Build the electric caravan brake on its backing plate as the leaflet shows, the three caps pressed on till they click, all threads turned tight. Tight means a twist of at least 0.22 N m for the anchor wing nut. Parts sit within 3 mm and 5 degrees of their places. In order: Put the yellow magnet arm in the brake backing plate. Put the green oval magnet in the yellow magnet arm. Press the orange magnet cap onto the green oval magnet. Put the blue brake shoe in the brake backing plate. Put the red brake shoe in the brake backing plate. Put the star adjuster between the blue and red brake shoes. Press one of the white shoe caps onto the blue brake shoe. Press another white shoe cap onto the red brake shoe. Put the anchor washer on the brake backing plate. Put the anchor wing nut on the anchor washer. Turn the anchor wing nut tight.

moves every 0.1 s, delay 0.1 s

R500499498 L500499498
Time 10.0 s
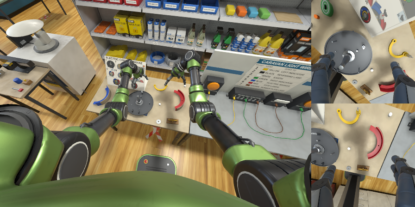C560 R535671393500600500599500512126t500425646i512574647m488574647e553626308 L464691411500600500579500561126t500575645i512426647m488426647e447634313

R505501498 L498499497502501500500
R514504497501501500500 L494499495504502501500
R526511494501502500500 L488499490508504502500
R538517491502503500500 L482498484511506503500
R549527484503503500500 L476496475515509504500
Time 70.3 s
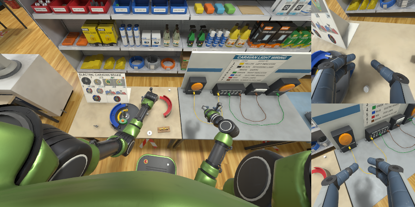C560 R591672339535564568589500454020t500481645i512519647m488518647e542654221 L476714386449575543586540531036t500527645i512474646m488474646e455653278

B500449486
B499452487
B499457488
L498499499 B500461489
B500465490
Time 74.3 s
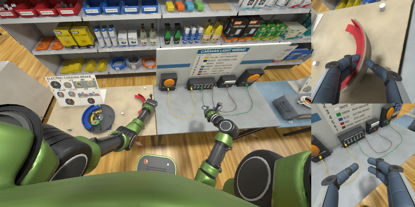C560 R591672339535564568589500454020t500481645i512519647m488518647e543654221 L475737385450575543586540531011t500514645i512486647m488486647e458650284

Lt500501500i500505500m500501500
Lt500496498i500504498m500505498
Lt500486493i500511494m500513494
Lt500476488i500518491m500520491
Lt500474485i500520490m500522489
Lt500476486
Lt500477487
hold
L499492499
L498484498
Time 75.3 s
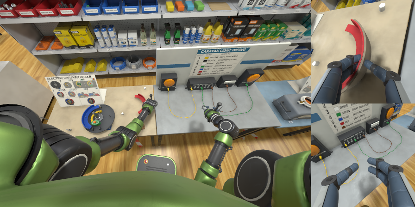C560 R591672339535564568589500454020t500481645i512519647m488518647e543654221 L475737385450575543586540531004t500510644i512489646m488488647e458650284

L491470495
L482460490
L466459481501500501500t500478488i500522488
L453461473501500502500
L442467467501501503500
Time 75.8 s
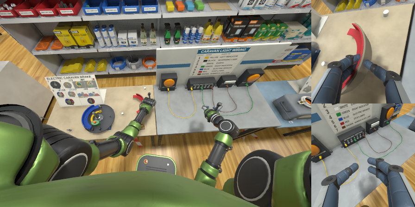C560 R591672339535564568589500454020t500481645i512519647m488518647e543654220 L471728383451576543587539530004t500510643i512488647m488489647e453653275

L437472465
L435476464500501503500
L435479464500501503500
L435481464500501504500
L435482464t500479489i500523487
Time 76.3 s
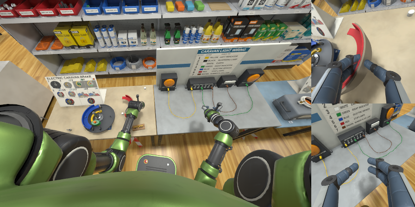C560 R591672339535564568589499454020t500481645i512519647m488518647e543654221 L447718370450575544587541529004t500510643i512488647m488489647e445657256

L434484463501501504500
L434486463
L434488463
L436491464501500503500
L444496468500500503500
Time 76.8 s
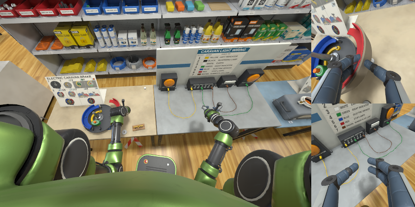C560 R591672339535564568589499454020t500481645i512519647m488518647e543654221 L421712357449573545586543528004t500510643i512488647m488489647e446656241

L454502474500501503500
L471508482
L484511490
L494509495
hold
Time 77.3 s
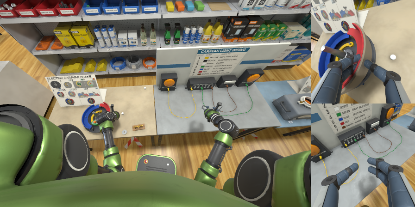C560 R591672339535564568589499454020t500481645i512519647m488518647e543654221 L404714347448572546585544527004t500510643i512488647m488489647e451655238

hold
L501498498
L501498498501499502500
Lt500480490i500524487
hold
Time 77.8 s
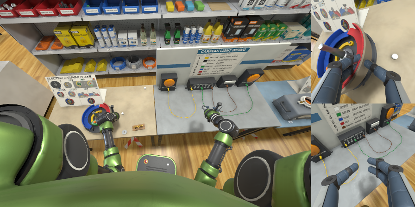C560 R591672339535564568589499454020t500481645i512519647m488518647e543654221 L404716347448572545585545527004t500510643i512488647m488489647e451655238

hold
L501500499502502503500
L501503500504503504500
L501505499504503504500
L501506499504502503500
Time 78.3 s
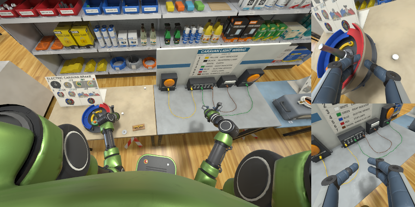C560 R591672339535564568589499454020t500481645i512519647m488518647e543654221 L404717347446570547584546527004t500510644i512488647m488489647e451655237

L500506498
L500506498
L500506499
L501507499
L501509499
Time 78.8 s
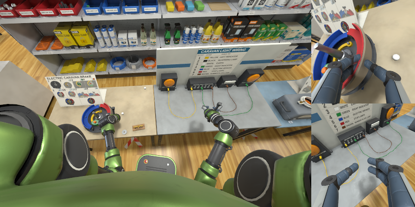C560 R591672339535564568589499454020t500481645i512519647m488518647e543654221 L404720348446568550584547527004t500510644i512488647m488489647e451655237

L501509498t500480491i500525486
L501508498
L501506498
L501503499
hold
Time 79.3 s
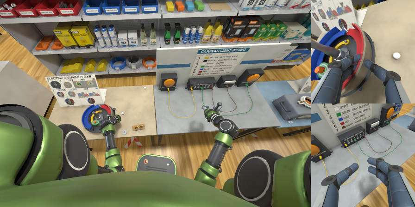C560 R591672339535564568589499454020t500481645i512519647m488518647e543654221 L404724348446568550584547527004t500511644i512489647m488489646e451655238

hold
hold
hold
Lt500489496i500513494m500511496
L500498499t500501500i500501500m500501500
Lt500502500i500499500m500499500
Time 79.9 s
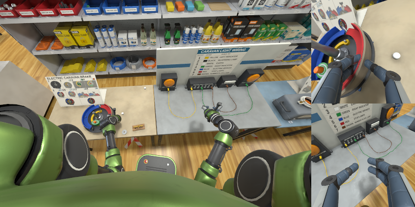C560 R591672339535564568589499454020t500481645i512519647m488518647e543654221 L404725348446567550584547527005t500511644i512489647m488489647e451655238

L501497499t500503500i500498499m500498499
L501491499t500503500i500497499m500497499
L502483498499501500500t500499499i500501499m500501499
L510473495496508501500t500508501i500492500m500492500
L521467491492516502500t500511501i500490500m500487500
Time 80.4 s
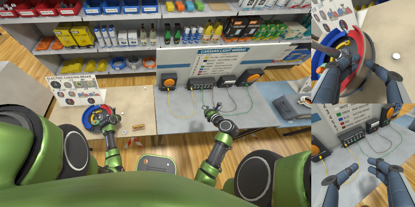C560 R591672339535564568589499454020t500481645i512519647m488518647e543654221 L404722348446567550584547527012t500514644i512485647m488485647e451655237

L538475485487527504500t500511501m500486499
L552487480482535506500m500494500
L562500477479541507500m500499500
L566508476478544508500m500502500
L567513476477545507500
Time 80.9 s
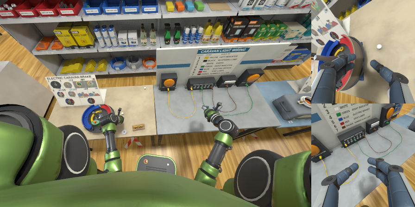C560 R591672340535564568589500454020t500481645i512519647m488518647e543654221 L419715343460574554584554489034t500525645i512475647m488473647e451654232

L567517476476546507500
L567520477476546507500
L565522478477545507500
L558523480479540506500
L548523483482535506500
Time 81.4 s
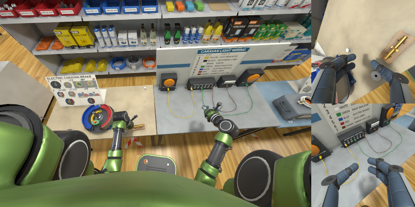C560 R591672339535564568589499454020t500481645i512519647m488518647e543654221 L445721334483587547553548430034t500526645i512475647m488474646e444655235

L535520488486527504500
L523517492490520503500
L512512495
L505506497496506500500
L502502498498502500500
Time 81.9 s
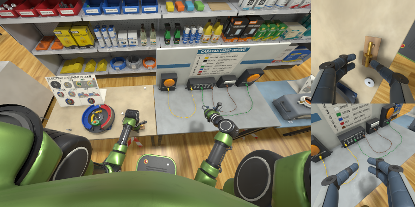C560 R591672339535564568589499454020t500481645i512519647m488518647e543654221 L459729329492593535521536409034t500526645i512475647m488474646e442656243

hold
hold
hold
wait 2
L499505499
L499512499t500498500i500502499m500503500
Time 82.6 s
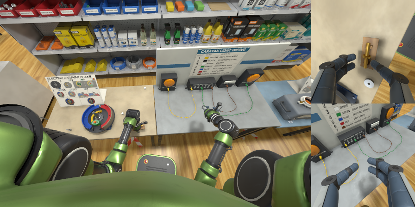C560 R591672339535564568589500454020t500481645i512519647m488518647e543654221 L460730329493594533519534408034t500526645i512475647m488474646e443656244

L499520500500501500500t500496500i500504499
L499525500t500498500i500502500
L499523500t500496499i500504499m500503499
L499518499t500497500i500502500m500503500
L499511499t500496500i500504500m500504500
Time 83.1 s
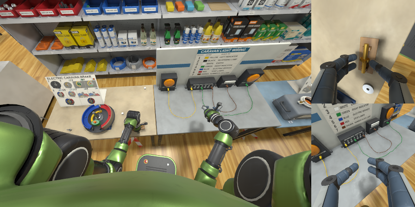C560 R591672339535564568589500454020t500481645i512519647m488518647e543654221 L460737329493594533518534408028t500523645i512478646m488478646e443656246

L500506499t500497501i500504501
L500503499t500499500i500504500m500504500
Lt500502500i500505500m500504500
Li500505500m500504500
Li500505500m500504500
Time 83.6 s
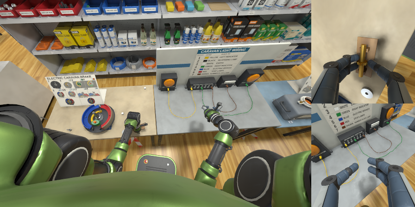C560 R591672339535564568589500454020t500481645i512519647m488518647e543654221 L459740329493594533518534408019t500520645i512483647m488483646e443657246

Li500499500m500504500
Li500499500m500504500
Li500498500m500504500
Lt500497499i500504499m500502499
Lt500491497i500509497m500506497
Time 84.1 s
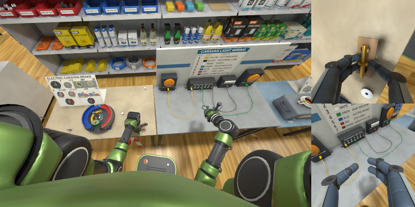C560 R591672339535564568589500454020t500481645i512519647m488518647e543654221 L459740329493594533518534408018t500521645i512485647m488487647e443657246

Lt500485494i500513495m500510495
Lt500485494m500511495
Lt500486495i500511496
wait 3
L500498500
hold
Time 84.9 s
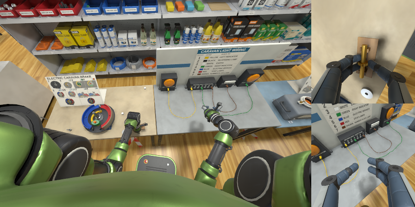C560 R591672339535564568589500454020t500481645i512519647m488518647e543654221 L459740329493594533518534408014t500519644i512488646m488488646e443657246

hold
hold
L500492499
L498484499501500500500
L490470497502501500500
L479458496503501500500
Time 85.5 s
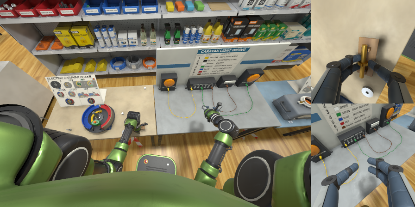C560 R591672339535564568589500454020t500481645i512519647m488518647e543654221 L459738329493594533518534408014t500519644i512488646m488488646e443657246

L460454493504502500500
L442455492505502500500
L428461490506503501500
L421467489507503502500t500487496i500512495
L418473489507503503500
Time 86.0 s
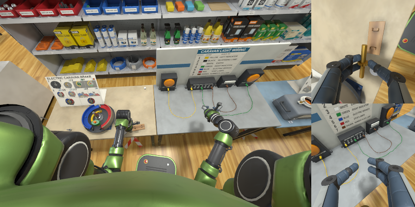C560 R591672339535564568589500454020t500481645i512519647m488518647e543654221 L444722328495592539516539409014t500519644i512488646m488488646e445655236

L416478489506503503500
L415482489
L413486489503502502500
L412490489502502501500
L412495489502502501500
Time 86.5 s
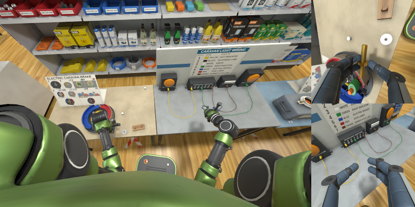C560 R591672340535564568589500454020t500481645i512519647m488518647e543654221 L412713324495589546512546412014t500519645i512488646m488488646e452655238

L416502489502502501500
L422509489503502501500
L438517491503502501500
L456523493
L475524496
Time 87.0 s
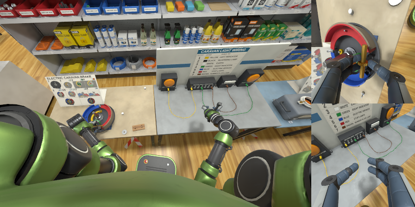C560 R591672339535564568589500454020t500481645i512519647m488518647e543654221 L381715320497587549509549413014t500519645i512488646m488488646e446657252

L488521498
L496514499
L499507499501500501500
hold
hold
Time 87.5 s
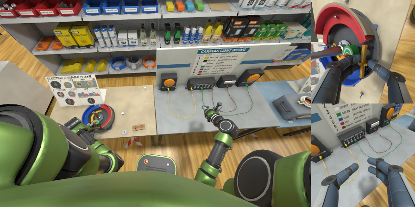C560 R591672339535564568589499454020t500481645i512519647m488518647e543654221 L374722320496586550508550414014t500519645i512488646m488488646e443657254

hold
L500499499
hold
L500502501499501499500
L499504502499502499500
L499506503499502498500
L499506503500502498500
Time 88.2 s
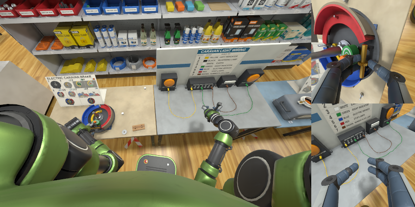C560 R591672339535564568589499454020t500481645i512519647m488518647e543654221 L374723320497587550507550414014t500519645i512488646m488488646e442657255

L499507502
L500508500500501499500
L500508499
L501508499
hold
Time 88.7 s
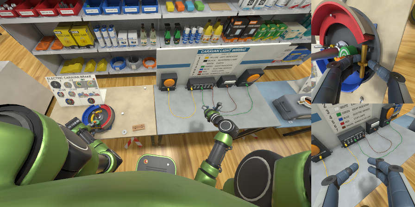C560 R591672339535564568589499454020t500481645i512519647m488518647e543654221 L374726321500587550507550413014t500519645i512488646m488488646e441657256

Lt500487495i500512494m500509497
hold
L500502500
hold
hold
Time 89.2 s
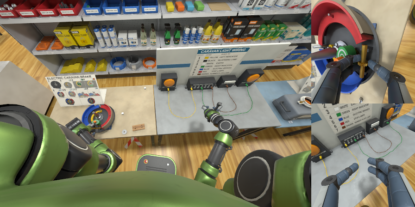C560 R591672340535564568589500454020t500481645i512519647m488518647e543654222 L374727321500586550507550414014t500519644i512488646m488488646e440657257

R500493500t500492500i500507500m500508500 L500500500t500493498i500506498m500505498
R498488499499499500500 L500499499t500501500i500501500m500500499
R490492499495496501500 L500498499t500502500i500499500m500498500
R481504499490493503500i500503500 L500497499t500502500i500498500m500498500
R471526499483488504500 L500493496
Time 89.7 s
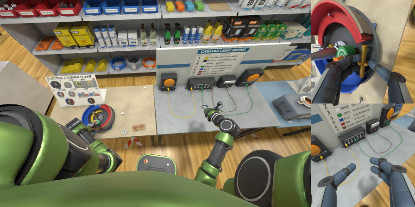C560 R590670339534565568589499455034t500474645i512525647m488525647e544655222 L374727321500587550507550414017t500521645i512487646m488487646e441657256

R465546498478485506500 L502485493500499500500
R463560498475483506500 L508471494502493496500i500496500m500496500
R465565497475483507500 L517457499505486491500t500499500i500496500m500495500
R470560498478484506500 L531448511511476487500t500499501
R477552498481486505500 L543445522517469484500i500497501m500497501
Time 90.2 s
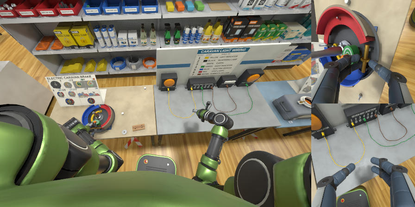C560 R577687339518583552596495473036t500473645i512526647m488526647e549656228 L376720320499586551513551415021t500521645i512483646m488484646e443657254

R485539498486489504500 L552446530520463481500
R491527499490493503500 L555447534520462477500
R496516499494496502500 L557448536517462472500
L558449537513464467500
L560449540510466464500
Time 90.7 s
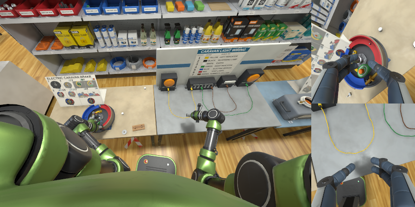C560 R570703338508593537599497488036t500473645i512526647m488526647e552657235 L393699331491573568560558445023t500520646i512481647m488480647e452656246

L562449541508467463500
L564450543509466465500
L565452542510465467500
L561459538510466471500
L554466533510470475500
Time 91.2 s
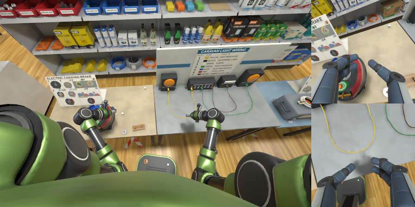C560 R570704338507593536599497488036t500473645i512526647m488526647e553657236 L417680348489569572596527490023t500520646i512481647m488480647e453656240

L542479525509477481500
L529489517507484486500
L516496510
R499499499 L508499504
hold
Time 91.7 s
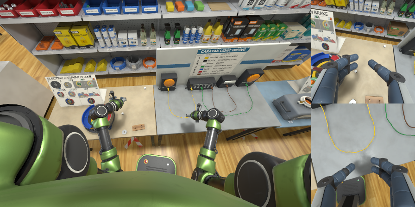C560 R570704338507593536599497488036t500473645i512526647m488526647e553657236 L432671358483565574598502521023t500520646i512481647m488480647e451655234

hold
hold
hold
hold
B501502506
B503505515
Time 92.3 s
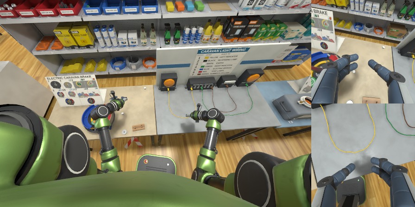C560 R570703338507593536599497488036t500473645i512526647m488526647e553657236 L433671359483565574598500522023t500520646i512481647m488480647e451654233

B505509527
B507512538
B509516548
B510519556
B511521564
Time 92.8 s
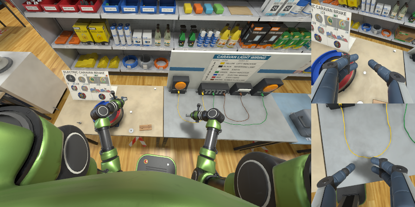C560 R570704338507593536599497488036t500473645i512526647m488526647e553657234 L432671359483565574598501522023t500520646i512481647m488480647e451654234

B512523571
B513525576
B513526579
B514527581
B514527581
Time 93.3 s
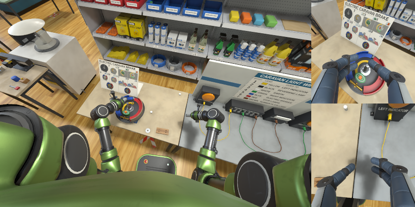C560 R570704338507593536599497488036t500473645i512526647m488526647e554657233 L433671358483565574598500522023t500520646i512481647m488480647e452654233

B513526579
B512525575
B512523571
B512521564
B510518557
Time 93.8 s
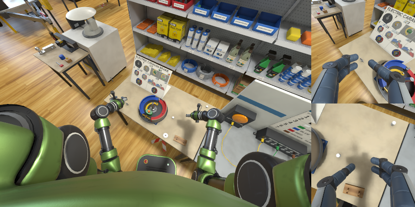C560 R570703338507593536599497488036t500473645i512526647m488526647e554657233 L433671358483565574598500522023t500520646i512481647m488480647e453654233

B508516548
B507512538
B505509526
B503505515
hold
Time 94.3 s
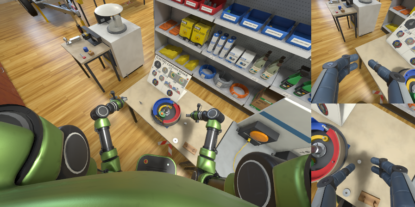C560 R570703338507593536599496488036t500473645i512526647m488526647e554657234 L433671358483565574598500522023t500520646i512481647m488480647e452654233

hold
hold
hold
hold
hold
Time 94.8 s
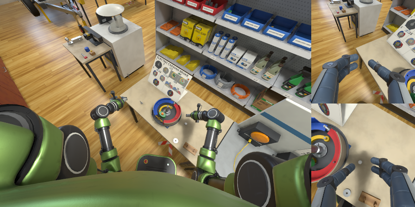C560 R570704338507593536599497488036t500473645i512526647m488526647e552657236 L433671359483565574598500522023t500520646i512481647m488480647e451654233

hold
hold
hold
R500501499 L500500498
R500506499e500507500 L500506499e500507500
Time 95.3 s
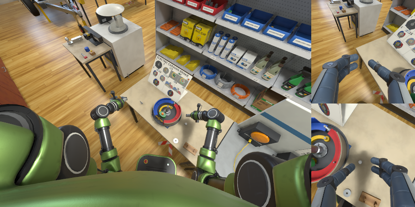C560 R570703338507593536599497488036t500473645i512526647m488526647e553657236 L433671359483565574598500522023t500520646i512481647m488480647e451654233

R500515499e500515500 L500515499e500515500
R500524499e500523500 L500525499e500523500
R500532499e500527500 L500532499e500527499
R500533499e500529500 L500533499e500528499
R500531499e500529500 L500531499e500529500
